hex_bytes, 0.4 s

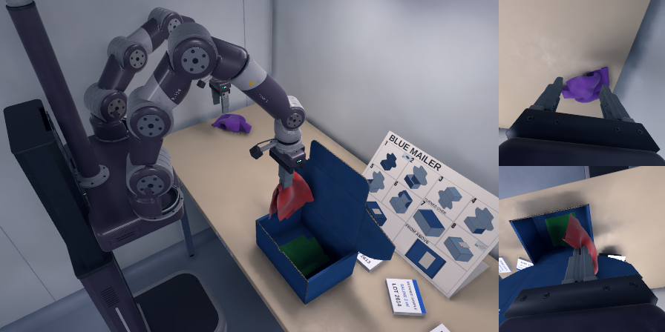R 82 691 725, 0 100 -1, -53 1 85, 2. L -141 805 1320, -1 100 0, -52 0 85, 70. Base. Camera 951, -2 66 75, 100 3 0

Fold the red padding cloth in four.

8008AB7EC800800800FFF800800800800800800428800800800
